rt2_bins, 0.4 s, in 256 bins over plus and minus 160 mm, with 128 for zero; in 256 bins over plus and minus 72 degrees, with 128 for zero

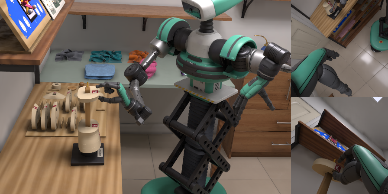R 618 -53 307, 81 -58 4, -3 2 100, 18, tips 15 24 125, 15 70 126, 6 43 74, -10 40 66, -21 39 59. L 338 494 362, -23 27 -93, -60 72 36, 96, tips 15 12 123, 21 -106 124, 4 -106 125, -13 -107 122, -28 -104 102. Base. Camera 1418 1063 910, -63 -66 -41, -74 67 6

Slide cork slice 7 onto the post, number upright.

0 129 129 70 130 131 129 209 128 128 128 128 128 128 128 128 128 128 128 128 128 128 128 128 128 128 128 128 128 0 128 128 128 128 128 128 128 128 128 128 128 128 128 128 128 128 128 128
